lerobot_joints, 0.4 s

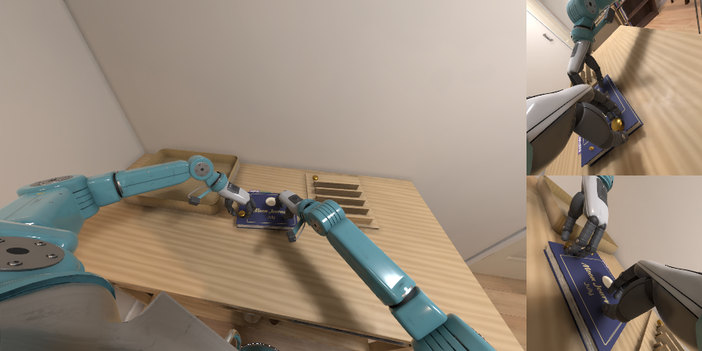R joints 52 0 -64 75 30 -43 11, 516 158 45, 18 24 -95, 56 77 30, 20, tips 15 30 124, 21 65 126, 4 65 125. L joints 39 66 -47 104 91 -53 -43, 437 286 43, 0 0 -100, -43 90 0, 31, tips 15 -24 124, 24 -70 126, 6 -71 125. Torso joints 297. Base. Head 28 42. Camera 143 38 560, 66 35 -67, 47 -88 0
{"right_j1.pos": 52.0, "right_j2.pos": 0.0, "right_j3.pos": -64.3, "right_j4.pos": 75.4, "right_j5.pos": 30.5, "right_j6.pos": -42.7, "right_j7.pos": 11.0, "right_grip.pos": 21, "right_thumb_x.pos": 15.2, "right_thumb_y.pos": 29.7, "right_thumb_z.pos": 123.8, "right_index_x.pos": 20.9, "right_index_y.pos": 64.7, "right_index_z.pos": 125.7, "right_middle_x.pos": 3.9, "right_middle_y.pos": 64.9, "right_middle_z.pos": 125.1, "left_j1.pos": 39.1, "left_j2.pos": 65.7, "left_j3.pos": -47.4, "left_j4.pos": 103.9, "left_j5.pos": 91.1, "left_j6.pos": -53.2, "left_j7.pos": -43.2, "left_grip.pos": 33, "left_thumb_x.pos": 14.7, "left_thumb_y.pos": -24.2, "left_thumb_z.pos": 124.4, "left_index_x.pos": 24.0, "left_index_y.pos": -69.8, "left_index_z.pos": 125.6, "left_middle_x.pos": 6.4, "left_middle_y.pos": -71.1, "left_middle_z.pos": 125.4, "t1.pos": 297.4, "forward.pos": 0.0, "left.pos": 0.0, "turn_left.pos": 0.0, "pan.pos": 27.9, "tilt.pos": 41.9}

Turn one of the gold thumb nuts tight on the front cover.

{"right_j1.pos": 50.9, "right_j2.pos": -0.3, "right_j3.pos": -64.9, "right_j4.pos": 73.0, "right_j5.pos": 30.0, "right_j6.pos": -40.6, "right_j7.pos": 10.4, "right_grip.pos": 37, "right_thumb_x.pos": 16.8, "right_thumb_y.pos": 14.4, "right_thumb_z.pos": 126.4, "right_index_x.pos": 20.8, "right_index_y.pos": 64.6, "right_index_z.pos": 125.7, "right_middle_x.pos": 3.9, "right_middle_y.pos": 65.1, "right_middle_z.pos": 125.5, "left_j1.pos": 40.1, "left_j2.pos": 64.3, "left_j3.pos": -47.4, "left_j4.pos": 102.4, "left_j5.pos": 90.7, "left_j6.pos": -54.2, "left_j7.pos": -42.9, "left_grip.pos": 32, "left_thumb_x.pos": 14.4, "left_thumb_y.pos": -24.0, "left_thumb_z.pos": 124.6, "left_index_x.pos": 23.8, "left_index_y.pos": -69.8, "left_index_z.pos": 124.9, "left_middle_x.pos": 5.9, "left_middle_y.pos": -69.5, "left_middle_z.pos": 125.1, "t1.pos": 296.5, "forward.pos": 0.0, "left.pos": 0.1, "turn_left.pos": 0.0, "pan.pos": 27.8, "tilt.pos": 42.0}
